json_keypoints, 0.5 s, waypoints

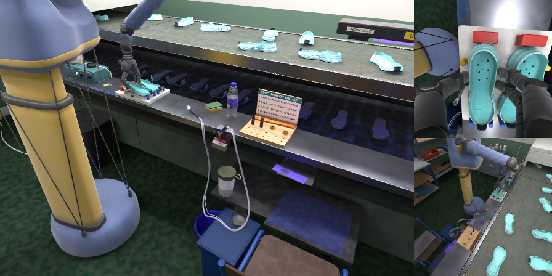R 523 -79 827, 0 1 -100, 97 -25 0, 54, tips 0 -39 176, 15 38 177, -15 36 177. Base. Camera -1011 -1080 1562, 80 24 -55, 30 -96 1
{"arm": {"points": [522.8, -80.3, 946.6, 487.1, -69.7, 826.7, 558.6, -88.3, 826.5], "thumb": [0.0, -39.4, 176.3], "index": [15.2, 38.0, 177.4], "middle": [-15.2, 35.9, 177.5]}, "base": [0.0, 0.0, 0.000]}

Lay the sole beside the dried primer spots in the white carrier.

{"arm": {"points": [522.7, -80.1, 934.4, 494.1, -71.3, 814.4, 551.5, -86.2, 814.3], "thumb": [0.0, -32.3, 175.1], "index": [15.2, 31.6, 176.3], "middle": [-15.2, 29.5, 176.1]}}
